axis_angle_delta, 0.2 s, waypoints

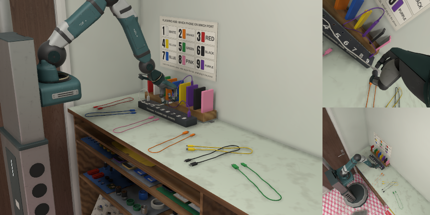R 582 -117 131, 1 -12 -99, 100 -9 2, 2, tips 18 34 106, 18 58 108, 7 44 67. Base. Camera -550 -1573 732, 56 76 -32, 80 -60 -1

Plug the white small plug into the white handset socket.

position: 3.0 -1.7 1.0; rotation: -0.72 -0.10 0.69 2.9; gripper: 0.0; thumb: 0.0 0.2 -0.1; index: 0.0 -0.3 -0.1; middle: 0.0 0.0 0.0
base: 0.0 0.0 0.0
